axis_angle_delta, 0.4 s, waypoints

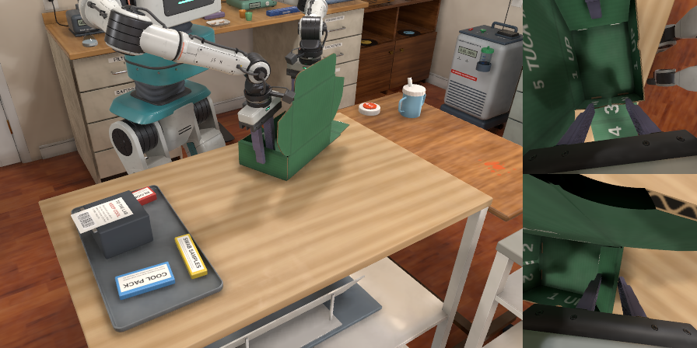R 481 -101 53, 0 16 -99, 4 -99 -16, 39. L 472 129 82, 1 0 -100, -100 -4 -1, 73. Base. Camera 1142 -990 695, -51 67 -54, 80 60 -1

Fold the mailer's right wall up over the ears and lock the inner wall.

right position: 0.0 -0.4 -2.8; rotation: -1.00 -0.01 0.00 10.8; gripper: 0.0
left position: -0.3 0.0 -1.2; rotation: -0.01 1.00 0.01 0.6; gripper: 7.4
base: 0.0 0.0 0.0
